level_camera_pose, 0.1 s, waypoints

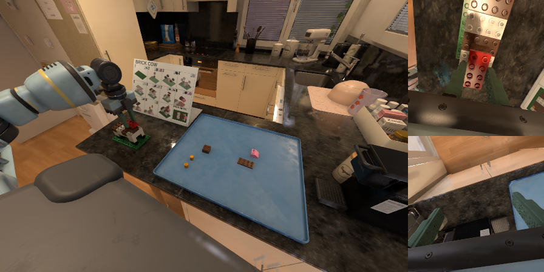R 353 217 -41, 0 100 0, -87 0 50, 110. L -320 356 471, -1 100 0, 43 0 90, 31. Base. Head 30 43. Camera 1385, 0 68 73, 100 0 0
R588554240500600500413500550110 L420589368499600500543500590031 B500500500 E500500

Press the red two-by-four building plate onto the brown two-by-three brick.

L420590368499600501543500591020 E498500
